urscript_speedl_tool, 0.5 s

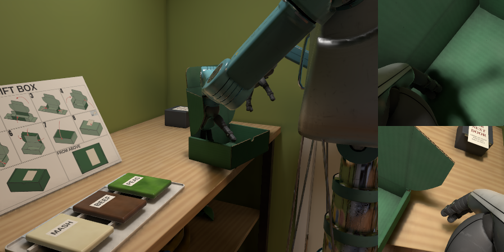R 267 230 1278, 14 88 -46, -58 45 68, 96, tips 15 -12 123, 21 106 124, 4 107 125. L 105 332 1071, 41 80 -43, 54 -59 -60, 96, tips 16 12 123, 21 -102 125, 4 -101 126. Base. Camera 1181, 0 24 97, 100 0 0

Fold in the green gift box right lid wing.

speedl(in_tool([0.079, 0.092, -0.032, 0.12, 0.15, -0.07]), a=5) # right
rq_move(0) # right
set_thumb([0.000, 0.000, 0.000]) # right
set_index([0.000, 0.000, 0.000]) # right
set_middle([0.000, 0.000, 0.000]) # right
speedl(in_tool([0.000, 0.000, 0.000, 0.00, 0.00, 0.00]), a=5) # left
rq_move(1) # left
set_thumb([0.000, 0.000, 0.000]) # left
set_index([0.001, -0.001, -0.001]) # left
set_middle([0.001, -0.010, -0.003]) # left
set_base([0.000, 0.000, 0.000])
